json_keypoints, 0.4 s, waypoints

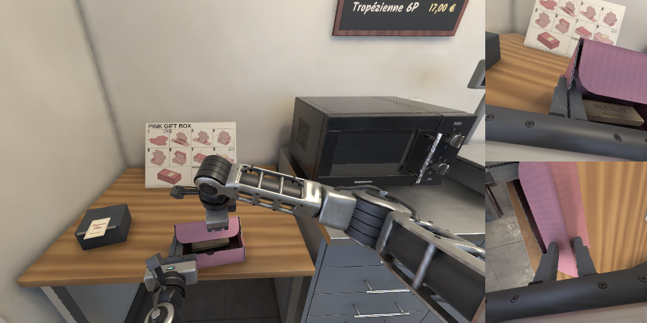R 533 -50 137, 39 -3 -92, 92 -7 39, 24. L 552 64 74, 100 -6 -5, -6 -100 0, 1. Base. Camera 128 -21 521, 87 -21 -45, -23 -97 0
{"right": {"points": [487.1, -46.2, 247.5, 513.2, -48.0, 128.3, 553.5, -51.1, 145.2]}, "left": {"points": [432.0, 70.5, 79.5, 551.1, 53.3, 73.9, 552.3, 74.2, 73.9]}, "base": [0.0, 0.0, 0.000]}

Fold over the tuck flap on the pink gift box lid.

{"right": {"points": [483.9, -45.6, 230.8, 525.7, -49.2, 116.9, 557.2, -51.5, 134.2]}, "left": {"points": [432.1, 69.7, 79.8, 551.1, 52.8, 73.2, 552.3, 72.8, 73.2]}, "base": [0.2, 0.1, 0.000]}
